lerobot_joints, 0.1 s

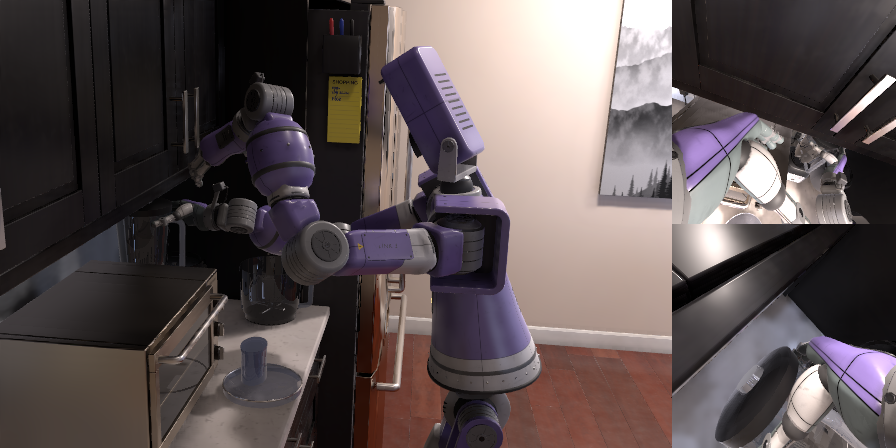R joints 67 9 -42 76 -21 -63 138, 717 -73 335, 89 40 -19, 41 -91 1, 96, tips 16 -16 121, 21 115 118, 4 114 122, -12 110 120. L joints 98 39 -34 95 78 -99 91, 485 131 517, 9 -78 -62, -91 -32 27, 96, tips 15 12 123, 21 -106 124, 4 -106 125, -13 -107 122. Torso joints 536. Camera 89 1571 796, 11 -96 -26, -99 -12 3
{"right_j1.pos": 66.5, "right_j2.pos": 8.8, "right_j3.pos": -41.7, "right_j4.pos": 75.7, "right_j5.pos": -20.8, "right_j6.pos": -63.4, "right_j7.pos": 138.3, "right_grip.pos": 100, "right_thumb_x.pos": 15.8, "right_thumb_y.pos": -15.6, "right_thumb_z.pos": 121.4, "right_index_x.pos": 21.3, "right_index_y.pos": 115.0, "right_index_z.pos": 118.2, "right_middle_x.pos": 4.3, "right_middle_y.pos": 114.0, "right_middle_z.pos": 122.0, "right_ring_x.pos": -12.4, "right_ring_y.pos": 110.2, "right_ring_z.pos": 120.5, "left_j1.pos": 97.6, "left_j2.pos": 39.5, "left_j3.pos": -33.6, "left_j4.pos": 94.9, "left_j5.pos": 78.5, "left_j6.pos": -99.2, "left_j7.pos": 91.4, "left_grip.pos": 100, "left_thumb_x.pos": 15.0, "left_thumb_y.pos": 12.0, "left_thumb_z.pos": 123.1, "left_index_x.pos": 21.1, "left_index_y.pos": -105.6, "left_index_z.pos": 124.2, "left_middle_x.pos": 4.0, "left_middle_y.pos": -106.2, "left_middle_z.pos": 125.3, "left_ring_x.pos": -12.6, "left_ring_y.pos": -106.9, "left_ring_z.pos": 121.5, "t1.pos": 536.1}

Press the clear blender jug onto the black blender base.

{"right_j1.pos": 66.6, "right_j2.pos": 8.8, "right_j3.pos": -41.6, "right_j4.pos": 76.1, "right_j5.pos": -20.6, "right_j6.pos": -63.4, "right_j7.pos": 138.2, "right_grip.pos": 100, "right_thumb_x.pos": 15.8, "right_thumb_y.pos": -17.6, "right_thumb_z.pos": 120.4, "right_index_x.pos": 21.3, "right_index_y.pos": 115.2, "right_index_z.pos": 117.7, "right_middle_x.pos": 4.4, "right_middle_y.pos": 114.2, "right_middle_z.pos": 121.1, "right_ring_x.pos": -12.4, "right_ring_y.pos": 110.5, "right_ring_z.pos": 119.7, "left_j1.pos": 97.6, "left_j2.pos": 39.5, "left_j3.pos": -33.6, "left_j4.pos": 95.0, "left_j5.pos": 78.5, "left_j6.pos": -99.3, "left_j7.pos": 91.5, "left_grip.pos": 100, "left_thumb_x.pos": 15.0, "left_thumb_y.pos": 12.0, "left_thumb_z.pos": 123.1, "left_index_x.pos": 21.1, "left_index_y.pos": -105.6, "left_index_z.pos": 124.2, "left_middle_x.pos": 3.9, "left_middle_y.pos": -106.2, "left_middle_z.pos": 125.3, "left_ring_x.pos": -12.6, "left_ring_y.pos": -106.9, "left_ring_z.pos": 121.5, "t1.pos": 536.0}
